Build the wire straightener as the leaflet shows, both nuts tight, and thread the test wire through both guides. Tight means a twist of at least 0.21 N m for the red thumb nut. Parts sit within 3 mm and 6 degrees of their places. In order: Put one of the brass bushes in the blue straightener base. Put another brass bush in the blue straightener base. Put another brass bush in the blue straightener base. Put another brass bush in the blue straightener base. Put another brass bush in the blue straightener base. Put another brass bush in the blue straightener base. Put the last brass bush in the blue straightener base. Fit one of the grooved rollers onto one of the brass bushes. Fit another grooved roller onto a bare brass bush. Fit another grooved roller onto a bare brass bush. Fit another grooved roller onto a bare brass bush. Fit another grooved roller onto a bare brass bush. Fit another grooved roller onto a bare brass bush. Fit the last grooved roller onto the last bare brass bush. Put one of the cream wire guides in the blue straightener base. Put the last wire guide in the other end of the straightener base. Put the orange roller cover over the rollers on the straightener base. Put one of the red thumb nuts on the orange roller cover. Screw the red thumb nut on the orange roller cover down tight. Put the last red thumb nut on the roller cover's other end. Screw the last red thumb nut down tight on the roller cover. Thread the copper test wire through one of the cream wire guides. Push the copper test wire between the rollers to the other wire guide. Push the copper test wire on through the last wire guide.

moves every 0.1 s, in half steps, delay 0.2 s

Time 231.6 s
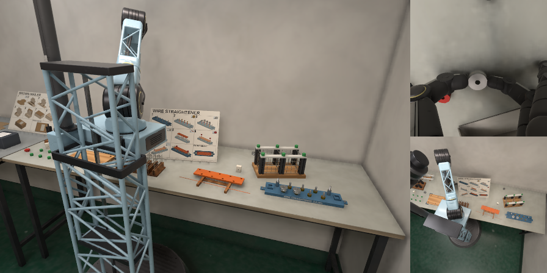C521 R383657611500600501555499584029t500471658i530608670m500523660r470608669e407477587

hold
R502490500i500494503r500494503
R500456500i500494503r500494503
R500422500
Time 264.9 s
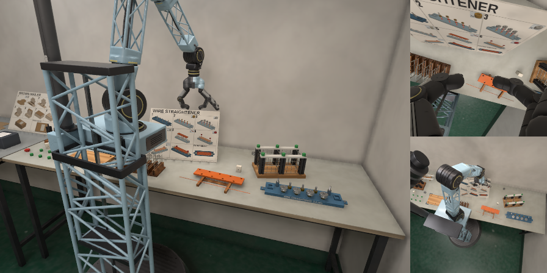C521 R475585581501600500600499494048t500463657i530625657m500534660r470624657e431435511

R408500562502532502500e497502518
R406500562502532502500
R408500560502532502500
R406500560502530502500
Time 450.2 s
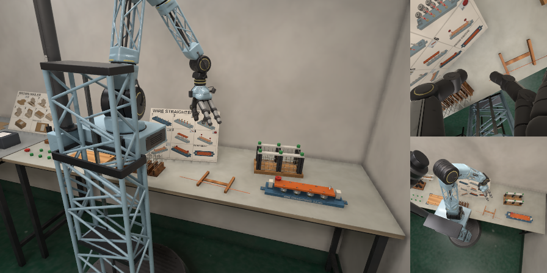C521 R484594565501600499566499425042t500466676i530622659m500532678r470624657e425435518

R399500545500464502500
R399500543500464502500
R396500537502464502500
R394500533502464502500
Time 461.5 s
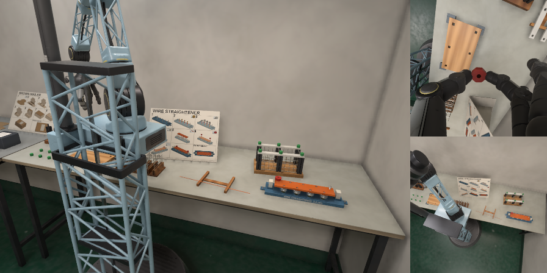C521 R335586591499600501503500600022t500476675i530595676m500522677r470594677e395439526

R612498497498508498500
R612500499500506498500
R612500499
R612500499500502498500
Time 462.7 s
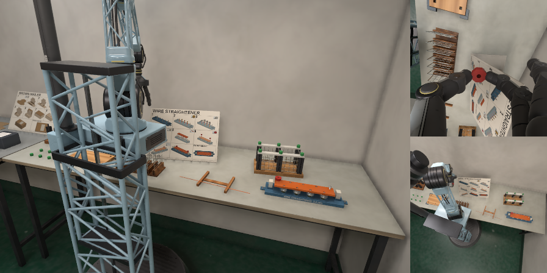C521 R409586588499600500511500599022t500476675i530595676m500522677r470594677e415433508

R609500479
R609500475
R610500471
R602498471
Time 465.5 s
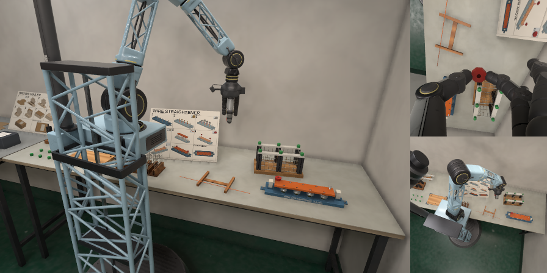C521 R531586543499600500510500599022t500476675i530595676m500522677r470594677e450441522

R599502448
R599502450
R599504450
R599506450e569538510
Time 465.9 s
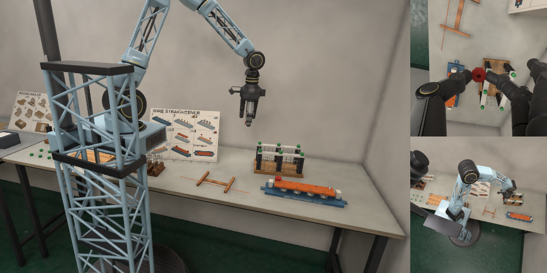C521 R553587532499600500510500599022t500476675i530595676m500522677r470594677e465447525

R597508450
R597508450
R599512448
R599516450
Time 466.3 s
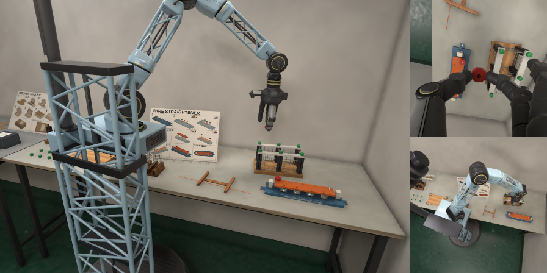C521 R575588521499600500510500599022t500476675i530595676m500522677r470594677e481456525

R597520452
R595522452
R595526450e573564483
R593532452
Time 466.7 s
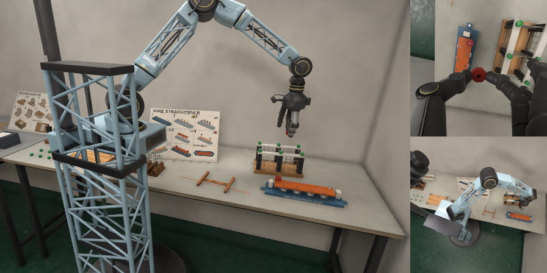C521 R596592510499600500511500599022t500476675i530595676m500522677r470594677e499468522

R591540454
R589546454
R585556456
R580566461
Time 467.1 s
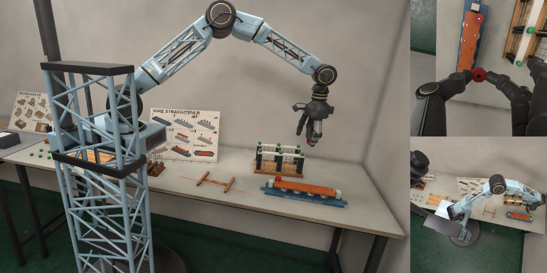C521 R617599500499600500511500599022t500476675i530595676m500522677r470594677e515485516

R570576463
R560586470
R545594479e543588483
R531598486
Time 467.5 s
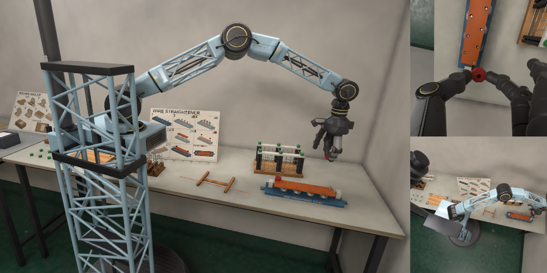C521 R633614491499600500511500599022t500476675i530595676m500522677r470594677e529507508

R518588493
R508568495t500510497i500499500m500482493
R502542500
hold
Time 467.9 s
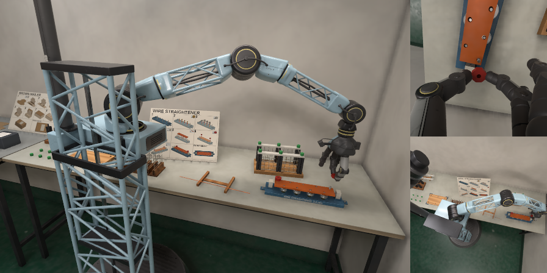C521 R640634488499600500511500599022t500476675i530595676m500522677r470594677e535522506

R498502502
hold
hold
hold
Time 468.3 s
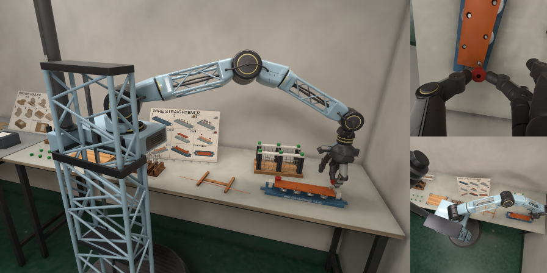C521 R640638488500600500511500599022t500476675i530594676m500522677r470594677e535522506

R494504502
R488508503
R486508503
R486506503
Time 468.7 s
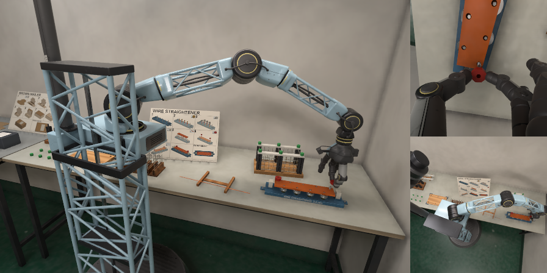C521 R639639488500600500511500599022t500476675i530594676m500522677r470594677e535521506

R492508503
R496510500
R498512500
R500512500
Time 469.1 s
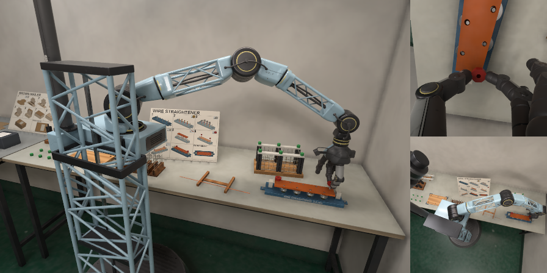C521 R637641489500600500511500599022t500476675i530594676m500522677r470594677e535521507

R500510500
R500508500
hold
R498504500
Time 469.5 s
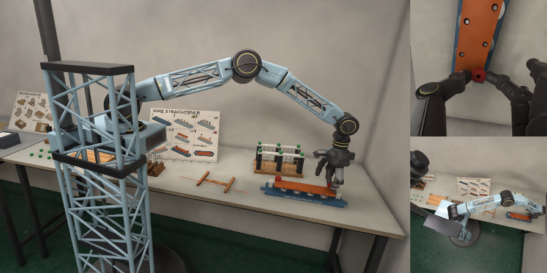C521 R637643489500600500511500599022t500476675i530594676m500521677r470594677e535522507

hold
hold
R498504500500526500500
R498504500500554500500
R498504500500574500500
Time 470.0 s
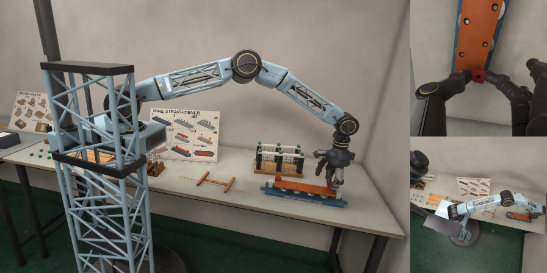C521 R637643488500600500518500598022t500476675i530594676m500521677r470594677e535522507

R498504500500584500500e500514528
R498504500500588500500
R498504500500588500500
R498504500500586500500
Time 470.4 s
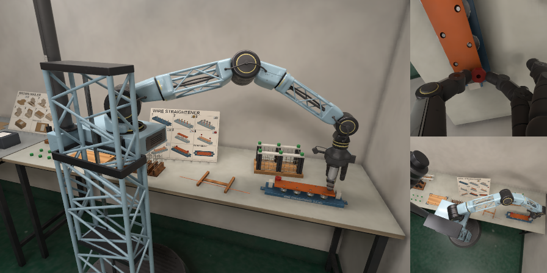C521 R637643488500600500564500577022t500476675i530594676m500521677r470594677e535524511

R498504502500578500500
R498504502500564500500
R500504502502536500500
R500504502502512500500
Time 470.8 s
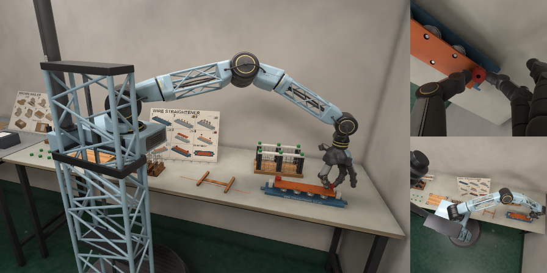C521 R637643488500600500598500521022t500476675i530594676m500521677r470594677e535526516

R500504502500502500500
hold
Rt500508498m500487496
R500502502t500503499m500496499
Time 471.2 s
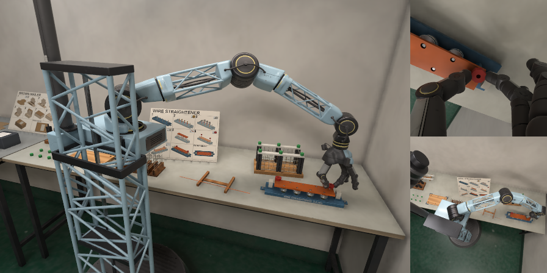C521 R637643488500600500599500516022t500476675i530594676m500521677r470594677e535527516

Rt500499500m500501500
R500502502
R500500502t500499500
Rt500499500m500501500
R500498500500494500500t500497500i500502499m500503500r500502499e500504506
R500496500500464500500
R500496500500430500500i500503499r500504498
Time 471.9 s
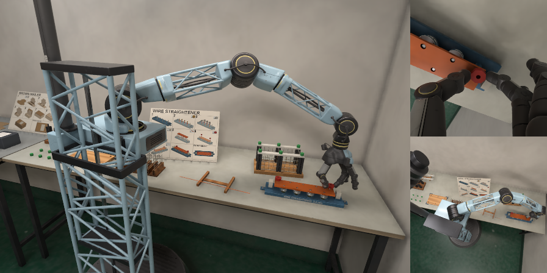C521 R637643488500600500599500516027t500473676i530594676m500524677r470594677e535527516

R500494496500414500500i500516492r500515492
R500496498500412500500t500499500i500520488m500501501r500519489
R500496500498414500500i500518488r500518488
R498496500498414500500i500514490m500501500r500514489
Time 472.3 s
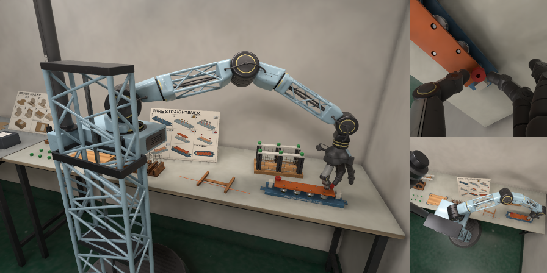C521 R637642488500600500582500557031t500471676i530601673m500526677r470601674e535525513

R498496500500414500500i500509493m500501500r500510492e499490484
R500496498500414500500i500505496
R500496500500414500500r500503497
R500496502500414500500i500504496
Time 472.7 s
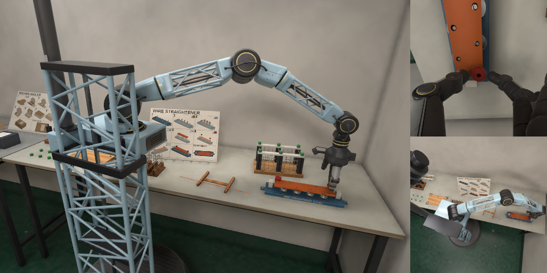C521 R637641488500600500522500598033t500471676i530622659m500527678r470622659e535521508

R500498500500412500500r500501499
R500500500500410500500
R500502498500412500500i500503497
R500502500500416500500e501498482
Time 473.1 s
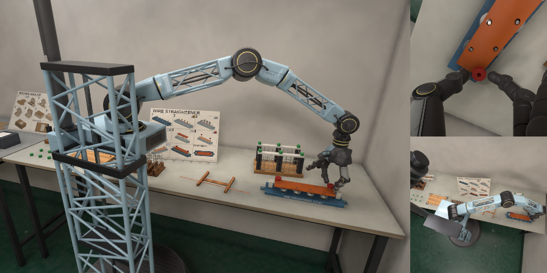C521 R637641488500600500456500590033t500471676i530622660m500527678r470624657e535519501

R500502500500446500500
hold
R498500500500498500500i500503497
hold
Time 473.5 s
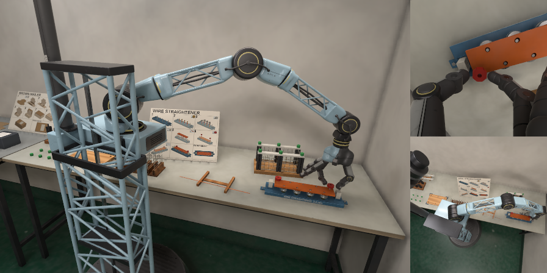C521 R637641488500600500419500558033t500471676i530621660m500527678r470624657e535519499

hold
Rt500501500i500504496m500499500
R498500502t500505500m500495500
hold
Rt500505500m500495500
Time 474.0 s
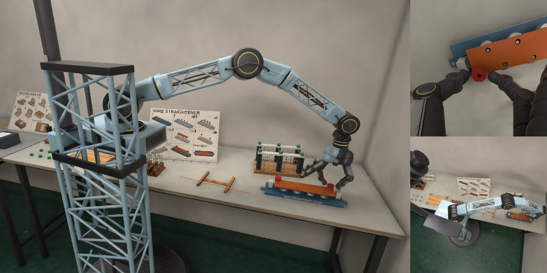C521 R637641488500600500418500557033t500471676i530620661m500527678r470624657e535519499

R500500500t500505500m500495500
R500500500500506500500t500502499m500496498
R500500500500534500500t500507497i500502498m500488495r500496504
R500502500500564500500t500512495i500498502m500480492r500493506
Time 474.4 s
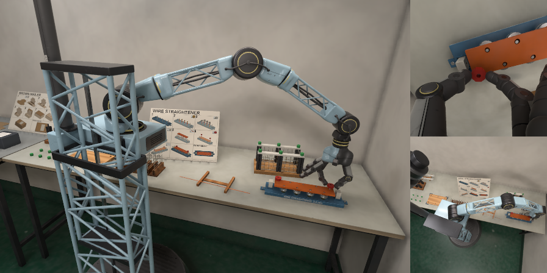C521 R637641489500600500419500558024t500476676i530619662m500523679r470624657e535519499

R500500500500582500500t500513495i500495504m500479492r500493506
R500500498500590500500i500494505m500479492r500492506
R500500498500590500500i500494505r500492506
R500500500500588500500i500495504r500492506
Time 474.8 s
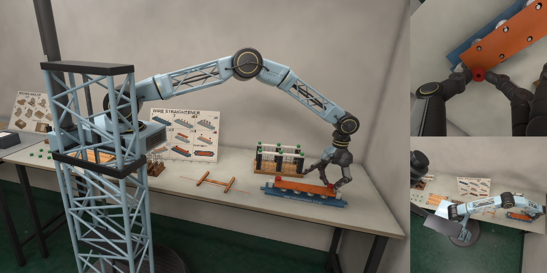C521 R637642489500600500456500590022t500477675i530615665m500522677r470618663e535520503

R500500500500586500500i500496502r500492505e500512528
R500500500500586500500r500492505
R500500500500586500500r500492505
R500500498500586500500i500503498r500492505
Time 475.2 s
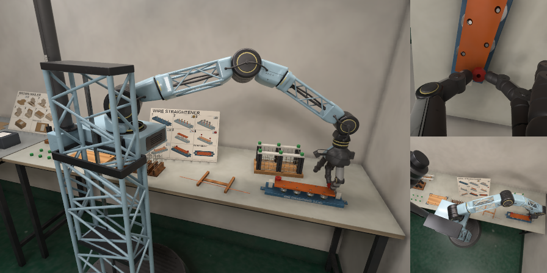C521 R637642488500600500522500598021t500477675i530607671m500521677r470608670e535522509

R500500498500586500500
R500498500500586500500e500514526
R500498500500586500500
R500498500500588500500
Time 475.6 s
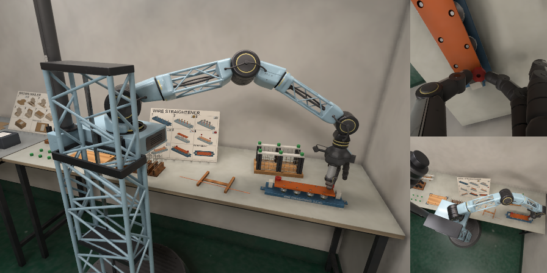C521 R637642488500600500577500563021t500477675i530604673m500521677r470599675e535525514

R500498500500588498500e498514528
R500500500500586498500
R500498500500586500500
R500498500500584500500e501518518
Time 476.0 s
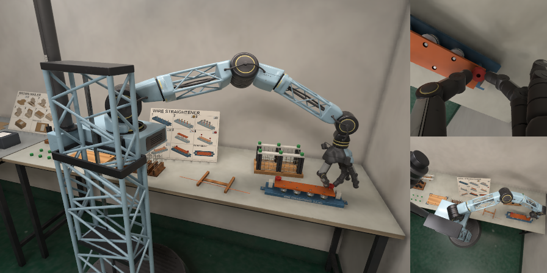C521 R637642488500600500600500501021t500477675i530604673m500521677r470599675e535528519

R500500500500584500500
R500498500500584500500
R500500500500582500500
R500500500500582498500e499514518
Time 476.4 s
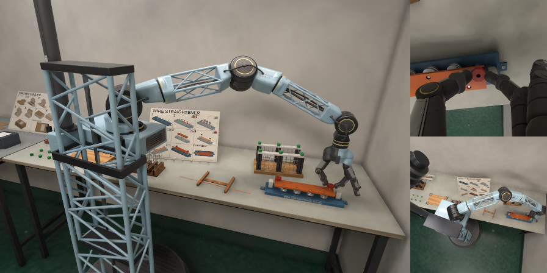C521 R637642488500600500580500441021t500476675i530605673m500521677r470599675e535531522

R498500500500584498500
R500498500500584500500
R500498500500582500500
R500500502500582500500e499516514
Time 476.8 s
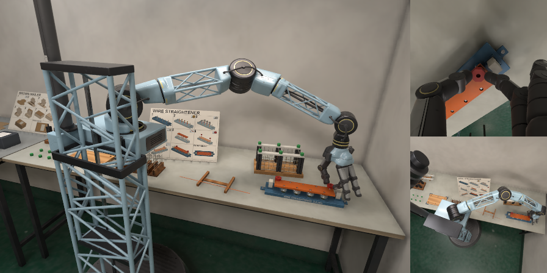C521 R637642488500600500529500404021t500476675i530605672m500521677r470599675e534534525

R500500502500584500500
R500500500500584500500
R500498500500582498500
R500500502500582500500e497514512
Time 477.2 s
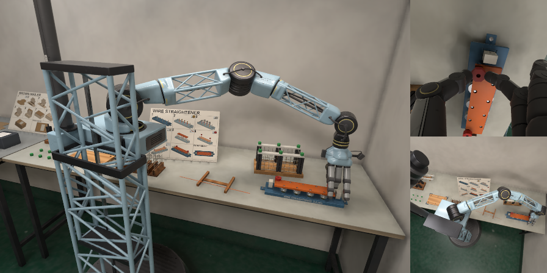C521 R637642488500600500466500406021t500477675i530605672m500521677r470599675e534537527

R500500502500582500500e499526516
R500500500500580500500e495532522
R500500500500580500500
R500500502500580500500e499522512
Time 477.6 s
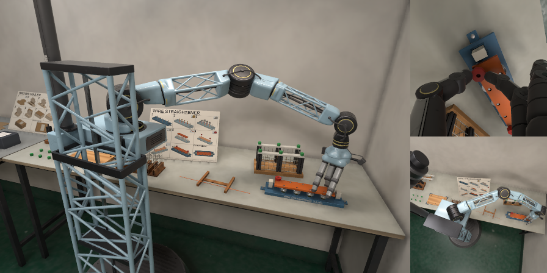C521 R637642488500600500422500437021t500477675i530605672m500521677r470599675e534540529

R500500500500566500500
R500500500500532500500
R500500500500508500500
hold
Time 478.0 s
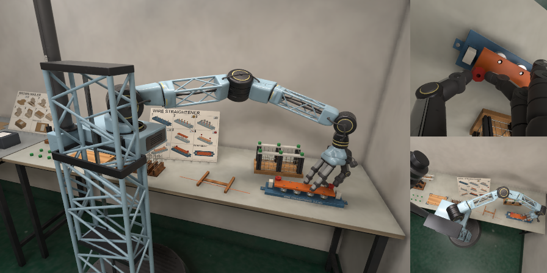C521 R637642488500600500400500492021t500477675i530605672m500521677r470599675e534545532

hold
R500498500t500507498i500502499m500489496
R500496498t500501500i500501500m500499500
Rt500499500m500501500
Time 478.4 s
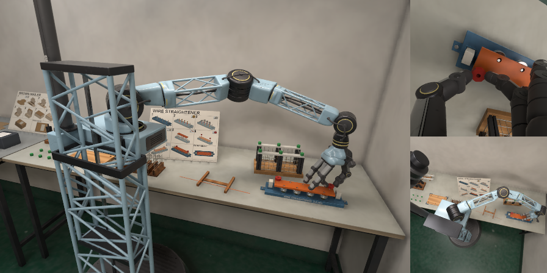C521 R637641488500600500400500493022t500476675i530605672m500521677r470599675e534545532

hold
R500496498t500499499m500500499
R500496500500496500500t500499500
R500496500500470500500t500497500i500502499m500503500r500502499
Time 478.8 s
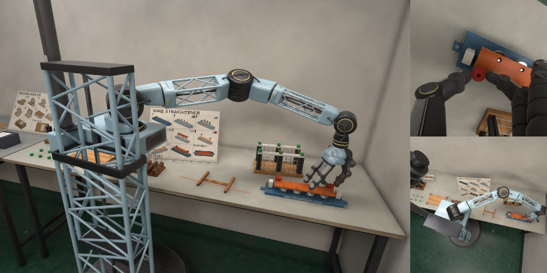C521 R637641488500600500400500493025t500475675i530604673m500523678r470599675e534544532

R500498500500442500500
R500498500500424500500t500497500i500508495r500509494e503462478
R500498500500414500500i500509494m500502500r500514491e503440460
R500496500500410500500t500498501r500515490e503430446
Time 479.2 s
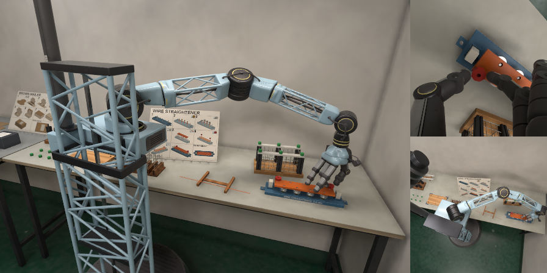C521 R637641488500600500410500456030t500472675i530607671m500526677r470602673e534540530

R498498500500410500500i500511491r500515489e502434440
R500496502500410500500i500510491m500501501r500511491e500444440
R500496502500412500500i500508493r500508494
R500498500500414500500i500506495
